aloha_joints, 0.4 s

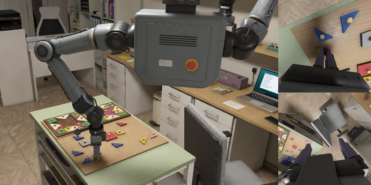R joints 140 29 -129 98 -75 41 149, 496 -220 531, 0 0 -100, 0 -100 0, 94. L joints 18 80 -118 125 14 -44 10, 5 352 39, 0 1 -100, 97 26 0, 11. Torso joints 707. Base. Camera -1138 -34 866, 91 15 -39, 17 -99 2
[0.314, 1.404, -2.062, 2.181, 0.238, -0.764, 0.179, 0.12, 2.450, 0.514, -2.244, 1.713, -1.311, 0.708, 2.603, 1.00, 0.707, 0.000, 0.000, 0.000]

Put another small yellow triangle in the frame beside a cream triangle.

[0.389, 1.574, -1.998, 2.245, 0.050, -0.671, 0.022, 0.00, 2.451, 0.513, -2.244, 1.713, -1.311, 0.708, 2.603, 1.00, 0.707, 0.000, 0.000, 0.000]
